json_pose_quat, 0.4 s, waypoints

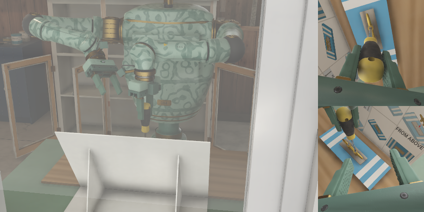R 435 -142 292, 55 52 -65, 79 -58 20, 60. L 479 -15 231, 0 -1 -100, -88 47 -1, 33. Base. Camera 1629 221 681, -93 -15 -34, -16 99 0
{"right": {"position": [0.435, -0.142, 0.292], "rotation": [0.101, -0.791, -0.449, -0.403], "gripper": 0.060}, "left": {"position": [0.479, -0.015, 0.231], "rotation": [0.001, 0.515, -0.857, 0.003], "gripper": 0.033}, "base": [0.000, 0.000, 0.000]}

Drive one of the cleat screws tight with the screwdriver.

{"right": {"position": [0.435, -0.141, 0.292]}, "left": {"position": [0.480, -0.013, 0.228], "rotation": [-0.003, 0.069, -0.998, 0.004], "gripper": 0.023}}
